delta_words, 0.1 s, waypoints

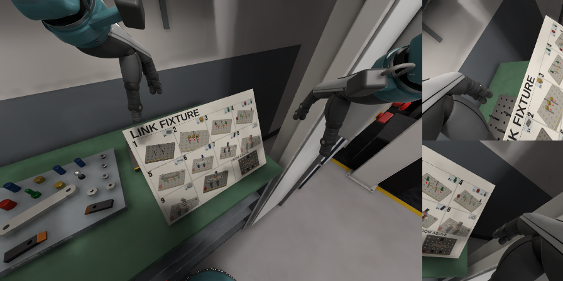R 217 198 237, 0 100 0, 3 0 100, 96, tips 15 -12 123, 21 106 124, 4 106 125. L -133 146 271, 0 100 0, -3 0 -100, 96, tips 15 12 123, 21 -106 124, 4 -106 125. Base. Camera 475, 0 69 72, 100 0 0

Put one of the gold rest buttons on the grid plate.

R right 0 L left 19 down 6 away 6 close 3t500493501i500507501m500507500 B500500500
